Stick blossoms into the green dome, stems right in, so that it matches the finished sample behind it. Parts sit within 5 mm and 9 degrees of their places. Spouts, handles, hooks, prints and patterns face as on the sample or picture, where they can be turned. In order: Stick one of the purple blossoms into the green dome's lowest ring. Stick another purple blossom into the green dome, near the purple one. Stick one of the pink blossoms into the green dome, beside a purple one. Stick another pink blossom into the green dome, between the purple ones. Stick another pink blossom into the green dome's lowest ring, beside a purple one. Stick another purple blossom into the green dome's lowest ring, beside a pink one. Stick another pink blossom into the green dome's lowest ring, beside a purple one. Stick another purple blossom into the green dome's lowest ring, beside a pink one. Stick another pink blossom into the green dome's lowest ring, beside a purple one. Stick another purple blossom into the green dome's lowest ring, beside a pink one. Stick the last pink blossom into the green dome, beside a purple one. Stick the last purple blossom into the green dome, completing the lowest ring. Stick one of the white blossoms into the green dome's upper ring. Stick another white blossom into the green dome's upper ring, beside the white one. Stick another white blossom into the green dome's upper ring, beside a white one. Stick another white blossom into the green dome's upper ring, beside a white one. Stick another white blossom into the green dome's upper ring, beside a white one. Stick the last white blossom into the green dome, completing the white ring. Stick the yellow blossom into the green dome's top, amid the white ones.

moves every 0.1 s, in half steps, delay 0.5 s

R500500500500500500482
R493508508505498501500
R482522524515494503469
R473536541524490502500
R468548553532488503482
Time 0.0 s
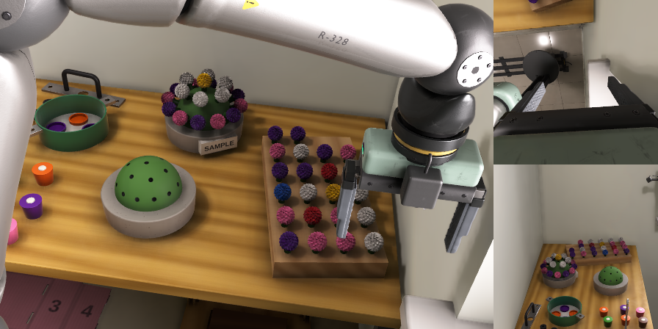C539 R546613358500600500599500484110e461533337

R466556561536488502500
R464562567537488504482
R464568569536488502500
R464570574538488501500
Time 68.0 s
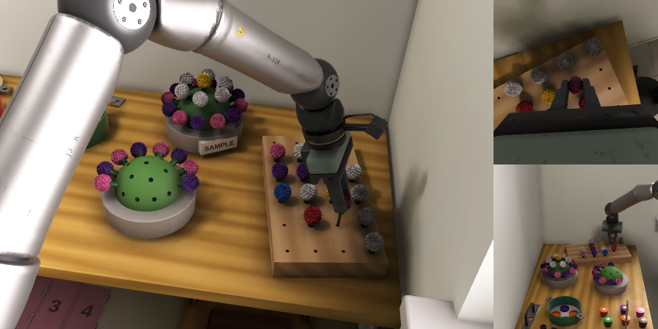C539 R549659426531594488464500407024e465559388

R436494497524506530500
R424506493522506531500
R413514490522506531500
R407522487523506533500
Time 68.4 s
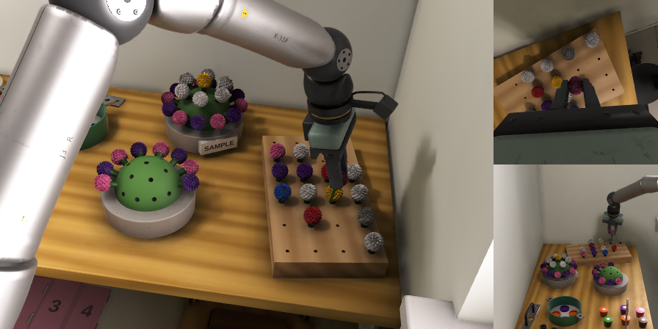C539 R543649428517599500461507408024e467553379

R404526486522506534500
R403530484521506532500
R402530487521506532500
R406530489521506532500
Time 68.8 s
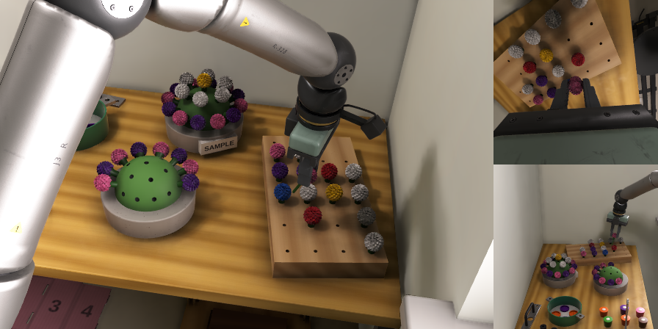C539 R527649427495598517454513412024e468546369

R413528493519504533500
R425524497520504535500
R436520505519504533500e543518491
R451514512516504528500
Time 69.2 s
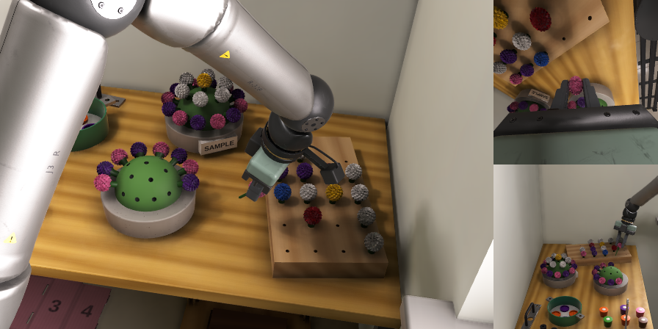C539 R505655424473590534447516417024e469543361

R465510515512502521500
R481506511507502512500
hold
hold
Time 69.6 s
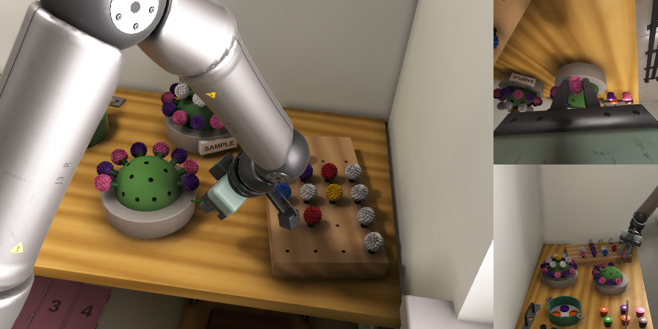C539 R488661424454575548440513421024e475545358

hold
R494504506
R488506511
R481510515
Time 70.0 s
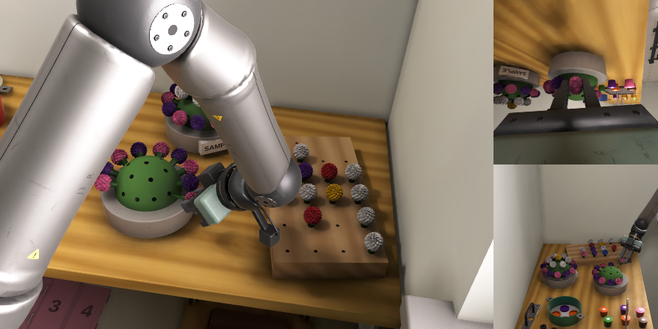C539 R483662426448567553437512423024e480547359

R478510517
R474512522
R469514527
R472514523
R479510519
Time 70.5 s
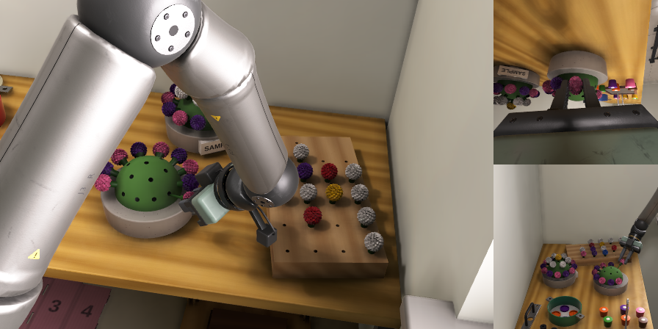C539 R482663427448567553437512423024e479548360

R485506513
hold
hold
R493502504501498502510
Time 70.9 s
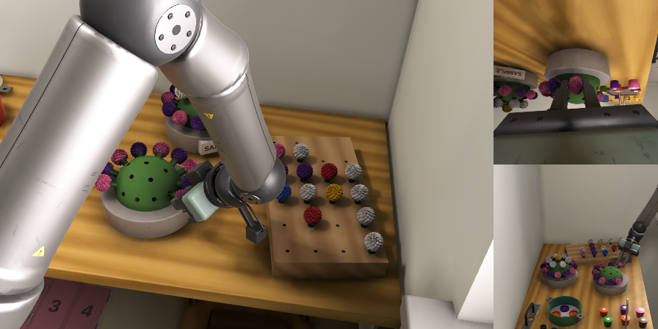C539 R477665431448567553437512423024e479549363

R497500502501498502509
R502498499
R506490494
R514474485
R523460480499500498505
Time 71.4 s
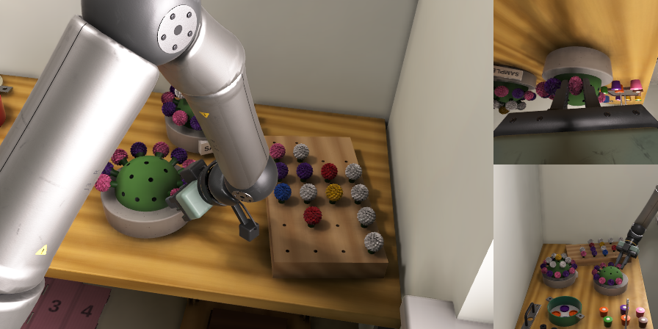C539 R476666432448567553437512423024e479549363

R534462487494502494500
R538474499487502489500
R540486509478502482500
R547492517474502476500
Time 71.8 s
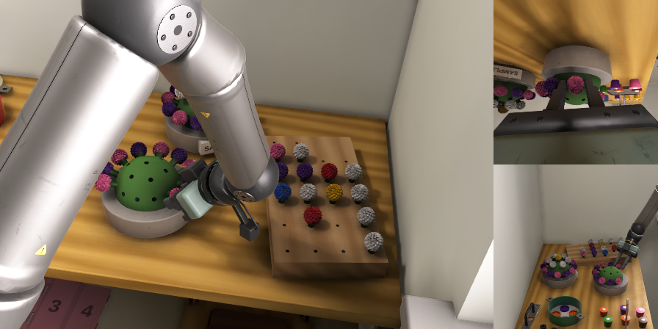C539 R476664432447567552438512422033e478548362

R552498526473502474500
R556502530471504473500
R557506532471504473500
R561506534472504472500
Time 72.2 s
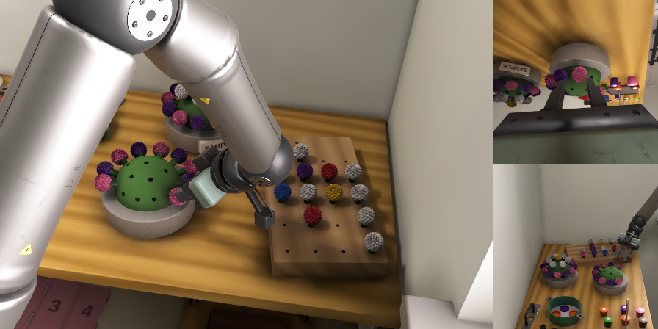C539 R484657430452573548438510422038e472544360

R562506536472504472500
R563506538473504474500
R561508539473504474500
R563508538472504472500
